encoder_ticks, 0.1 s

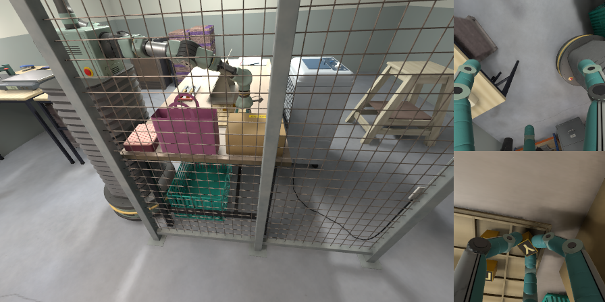R joints 92 104 -137 46 -76 69 -71, 44 -822 30, 0 -2 -100, -97 26 0, 20, tips 0 -20 146, 11 6 143, -17 12 146. L joints 91 -14 75 97 -45 -132 56, 467 414 270, 0 0 -100, 0 -100 0, 142, tips 0 82 147, 71 -41 147, -71 -41 147. Torso joints 356. Base. Camera -905 -906 579, 76 16 -63, 17 -98 -5
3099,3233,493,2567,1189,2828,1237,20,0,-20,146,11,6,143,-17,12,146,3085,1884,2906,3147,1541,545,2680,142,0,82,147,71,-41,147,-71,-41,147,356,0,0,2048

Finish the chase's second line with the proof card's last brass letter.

3098,3233,494,2567,1189,2829,1237,5,0,-11,141,7,4,141,-8,1,140,3085,1884,2906,3147,1541,545,2680,142,0,82,147,71,-41,147,-71,-41,147,356,0,0,2048
